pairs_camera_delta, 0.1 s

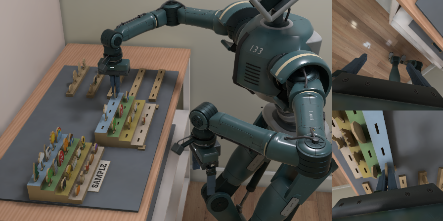R -188 -79 2083, 3 85 53, -99 -6 15, 4. L 105 191 1575, 2 85 53, -29 -50 82, 110. Base. Camera 1129, -2 -85 -53

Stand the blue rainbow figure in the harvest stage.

R: position x=+0 y=+6 z=+4 grip=-4 | base forward=+0 left=+0 turn_left=+0.0
